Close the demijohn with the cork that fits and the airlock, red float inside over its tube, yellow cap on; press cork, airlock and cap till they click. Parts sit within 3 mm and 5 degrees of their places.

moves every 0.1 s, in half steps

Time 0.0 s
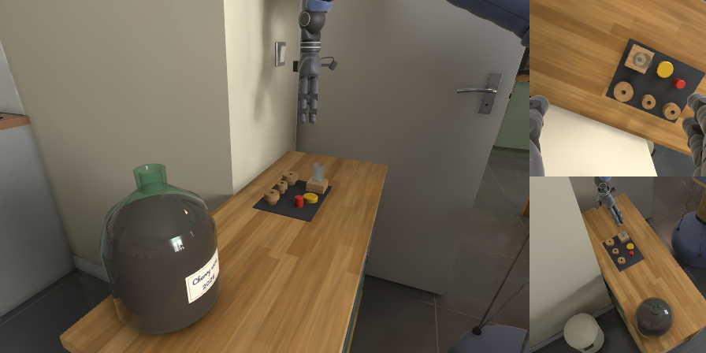C525 R539549490500600500489500401152t500408677i515590678m485590678e633437539

R502496498
B502503499
B506511497
R501498496 B511521494
B516531492
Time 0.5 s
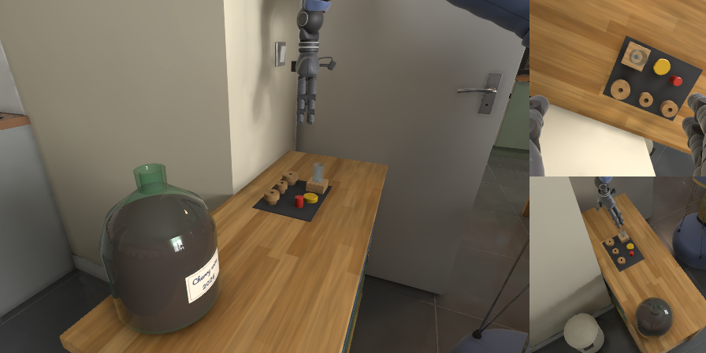C525 R538549488500600499488500401152t500408677i515590678m485590678e632437536

B522541489
B526549487
B529554485
B531558485
B533561484
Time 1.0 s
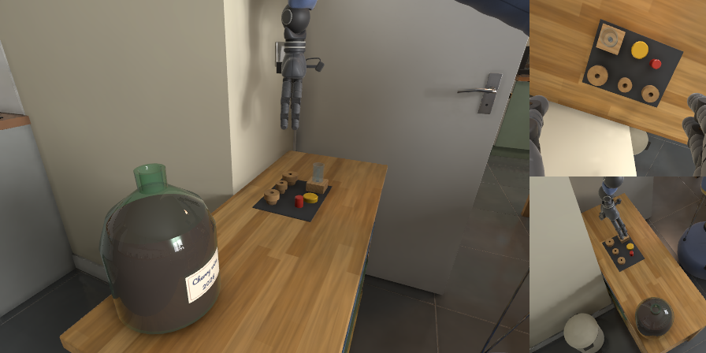C525 R524549470500600500483500401152t500408677i515590678m485590678e622437516

B533560484
B531557485
B528553487
B525546488
B521538490
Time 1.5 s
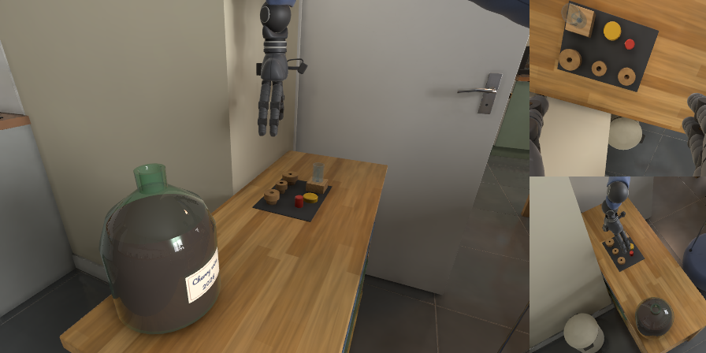C525 R511549455501600500478500402152t500408677i515590678m485590678e611437496

B515528493
B509518496
hold
hold
hold
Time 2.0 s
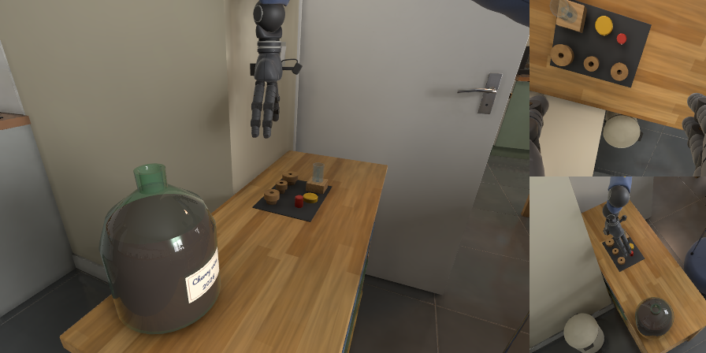C525 R508549452500600500477500403152t500408677i515590678m485590678e608437490

hold
hold
hold
hold
hold
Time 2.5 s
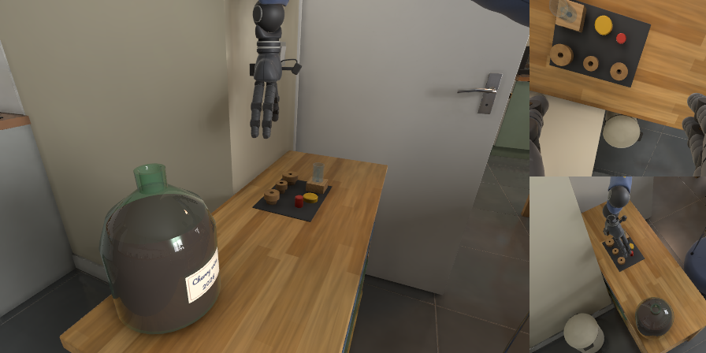C525 R508549452501600500477500403152t500408677i515590678m485590678e607437490

R508502500t500505500i500495500m500495500
R513506502500498502500t500512500i500488500m500488500
R515508503499496504500t500511500i500489500m500489500
R515508503499494504500t500510499i500490499m500490499
R515510503497492505500t500507499i500490499m500490499
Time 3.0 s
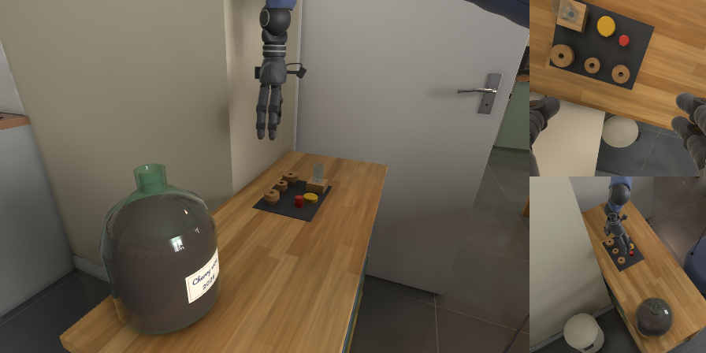C525 R511551453498600499481499402129t500423677i515575678m485575678e610439493

R513508502497492507500t500506500i500489500m500489500
R513508502498492509500t500506500i500488500m500488500
R513508502498490509500t500507500i500488500m500488500
R511508502498490509500t500508500i500488500m500488500
R510506500498490509500t500508500i500488500m500488500
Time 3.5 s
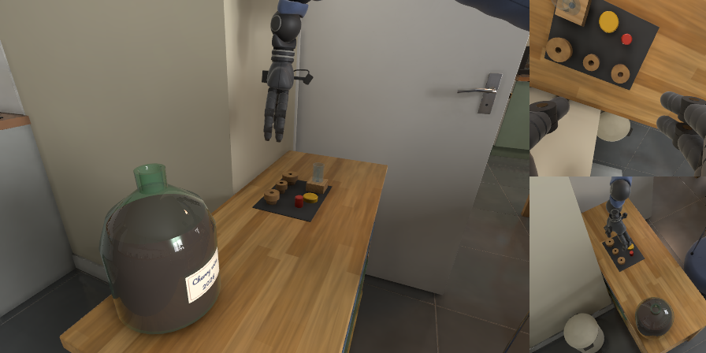C525 R513554454491600496489495401100t500434677i515557678m485557678e617442499

R510506500498490509500t500508500i500488500m500488500
R510508500496488509500t500509500i500495500m500495500e527534531
R509510502498488509500t500509500i500496500m500496500e527540533
R509510504498490509500t500510500e527544533
R508508500498490511500t500503500i500499500m500499500
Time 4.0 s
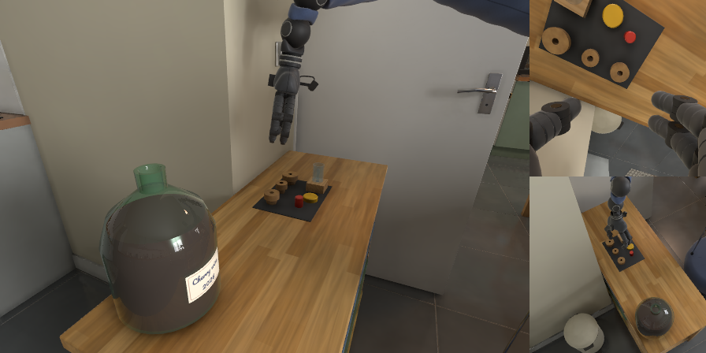C525 R515557455484598493500493400078t500447677i515548678m485548678e624449506

R510508500498490511500t500507499i500492499m500492499
R508508500498488511500t500503500i500499500m500499500
R508508500498488509500t500509500i500494500m500494500
R506508501500490508500t500501500i500503500m500503500
R506510499500490510500
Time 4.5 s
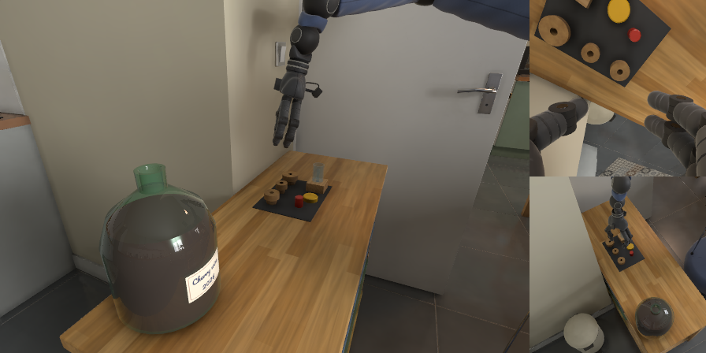C525 R516560455477597490510492401068t500453676i515544678m485544678e631455511

R508510498500490510500i500503500m500503500
R508510500498490511500
R506508499498490511500
R506510499500488510500e527538521
R504510499500488510500e527544523
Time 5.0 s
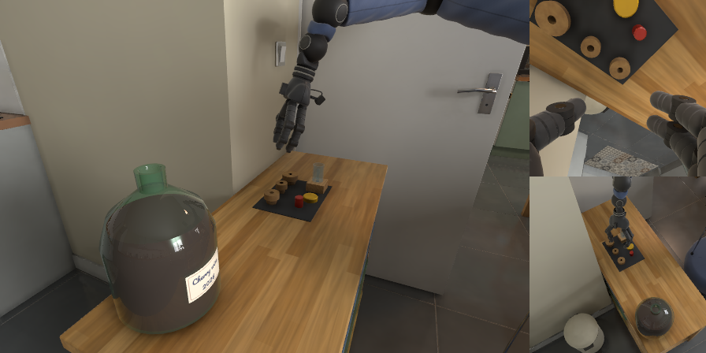C525 R517563455469594487521493402072t500452676i515546678m485546678e638461516

R506512501500490510500e529544523
R504508501500490510500e528534519
R506510499500490510500
R504510497500490512500
R504510497500490512500
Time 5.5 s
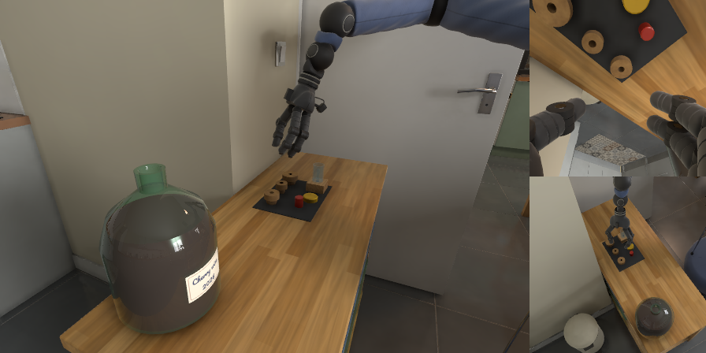C525 R518567456462591484530495405072t500452676i515546678m485546678e644469520

R504512499500490510500
R504512499500492510500
R502512498500492508500
R502512498502492508500
R502514498502494508500
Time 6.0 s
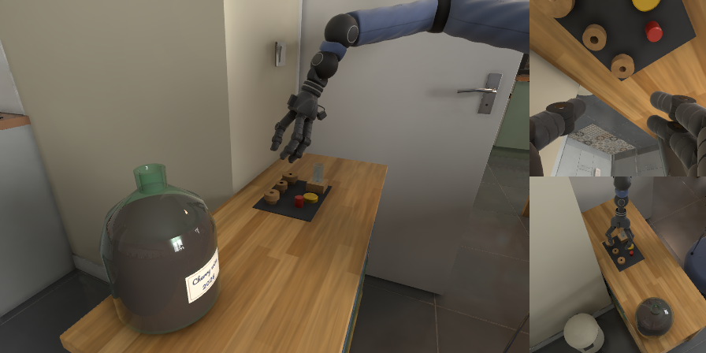C525 R518571456456588481538499407072t500452676i515546678m485546678e649474522

R502516498501496506500
R500514498499496504500
R499512496
R499506496500500502500
hold
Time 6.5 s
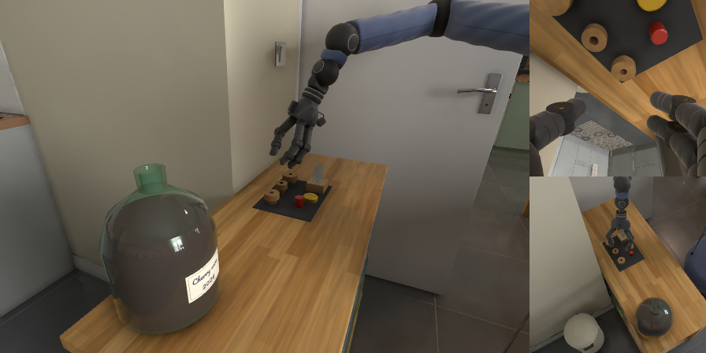C525 R518574456454587480539500408072t500452676i515546678m485546678e650477523

hold
hold
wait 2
R503496495
R503494495
hold
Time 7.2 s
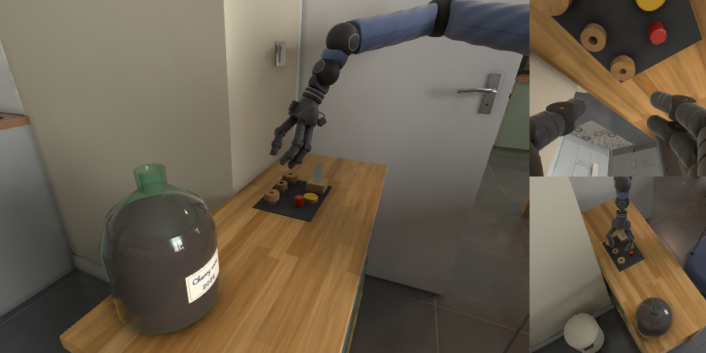C525 R518574455454587480539500408072t500452676i515546678m485546678e650477523

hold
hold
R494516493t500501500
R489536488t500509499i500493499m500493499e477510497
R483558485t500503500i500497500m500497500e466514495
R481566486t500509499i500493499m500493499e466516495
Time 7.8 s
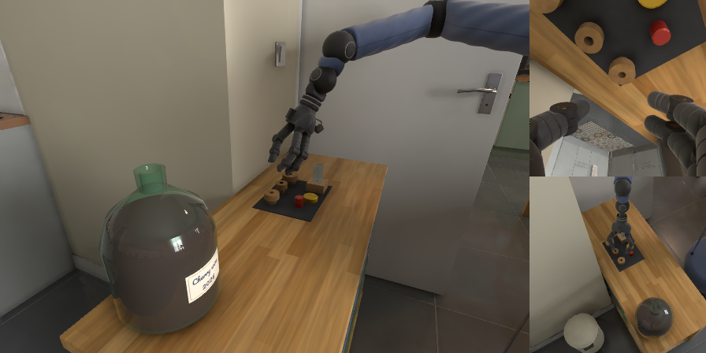C525 R515581454454587480539500408063t500457676i515542677m485542677e646478522

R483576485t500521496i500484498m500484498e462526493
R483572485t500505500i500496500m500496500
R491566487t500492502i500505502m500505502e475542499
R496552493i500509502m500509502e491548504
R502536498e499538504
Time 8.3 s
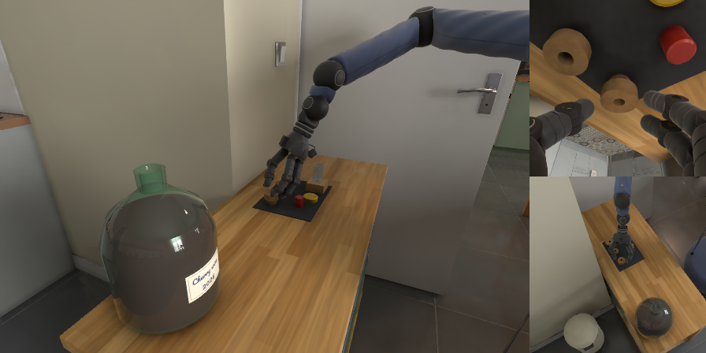C525 R512599451454587480539500408058t500459677i515540678m485540678e638486521

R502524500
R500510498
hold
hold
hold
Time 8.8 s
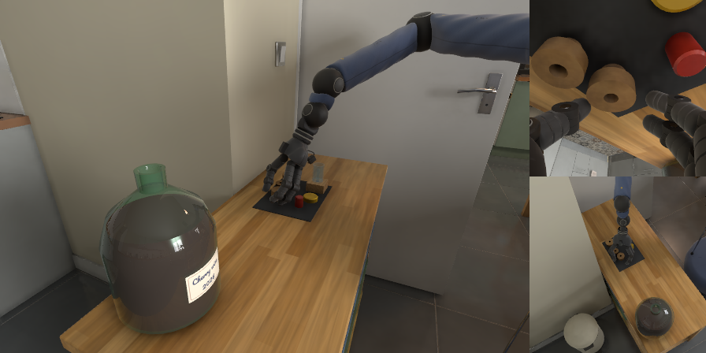C525 R511603451454587480539500408062t500457677i515541678m485541678e637488521

R502484498500492500500
R502470500500484500500
R502468502500476500500
R502476502500470500500
R500482502500466500500
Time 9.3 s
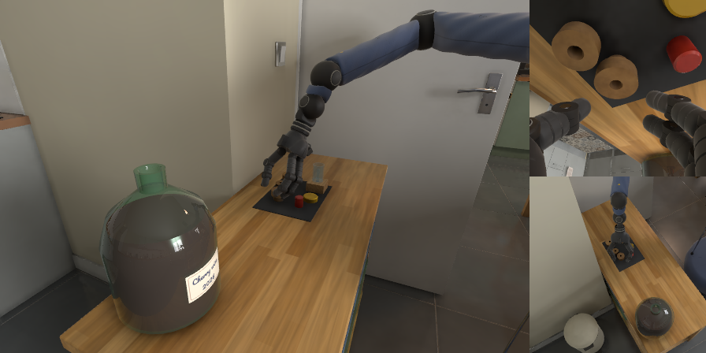C525 R512598451458587473553500415062t500457677i515541678m485541678e639487522

R500484502500466500500
R502484502500466500500e491488496
R504484501500464500500
R503484504500464500500
R505486505502464500500
